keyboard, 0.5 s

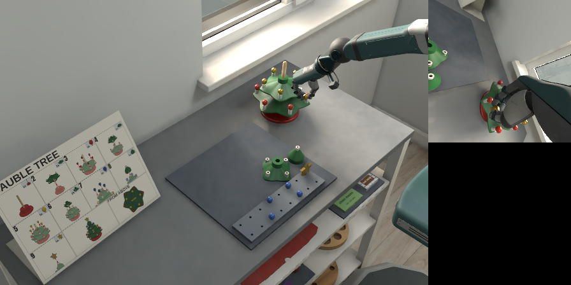R 299 1031 1323, 18 97 18, -93 11 34, 9, tips 15 34 124, 24 57 125, 5 58 125. Camera 1195, 0 68 73, 100 0 0

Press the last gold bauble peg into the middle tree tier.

> a4 r5 w68 e5 x9
